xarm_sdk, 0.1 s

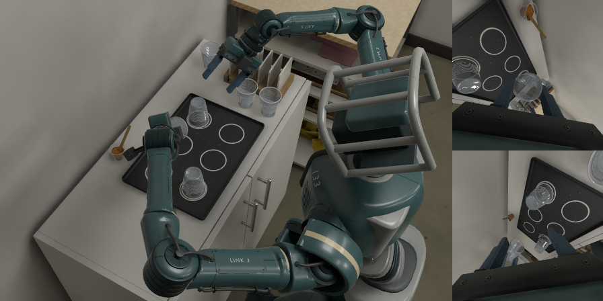R 498 -173 990, 38 57 -73, -64 -40 -65, 80. L 526 53 986, 36 -61 -71, 54 -48 69, 49. Base. Camera 26 707 2002, 27 -54 -80, -88 -48 3
right.set_servo_cartesian([497.5, -172.7, 990.4, -138.2, 12.5, -47.1])
right.set_gripper_position(617)
left.set_servo_cartesian([526.1, 52.7, 986.0, 135.9, 8.9, 39.7])
left.set_gripper_position(381)
base.move(0.0, 0.0, 0.0)

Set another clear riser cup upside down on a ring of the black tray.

right.set_servo_cartesian([489.8, -208.8, 995.4, -145.0, 5.0, -48.1])
left.set_servo_cartesian([532.3, 59.0, 988.0, 142.4, 1.1, 38.8])
left.set_gripper_position(371)
base.move(-0.2, -0.1, 0.0)
